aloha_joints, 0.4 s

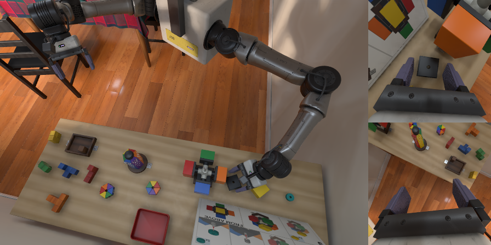R joints 100 27 -64 89 -83 89 1, 560 -59 348, 26 46 -85, 90 -43 4, 94. L joints 52 98 -67 95 -54 44 -53, 438 590 61, 55 -36 -76, -55 -83 0, 65. Torso joints 195. Base. Camera 647 544 864, -30 -32 -90, -65 75 -5
[0.911, 1.706, -1.178, 1.661, -0.936, 0.774, -0.931, 0.69, 1.749, 0.480, -1.123, 1.560, -1.451, 1.549, 0.014, 1.00, 0.195, 0.000, 0.000, 0.000]

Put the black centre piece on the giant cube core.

[0.884, 1.682, -1.223, 1.640, -0.897, 0.718, -0.993, 0.47, 1.749, 0.480, -1.123, 1.560, -1.451, 1.548, 0.014, 1.00, 0.195, 0.000, 0.000, 0.000]
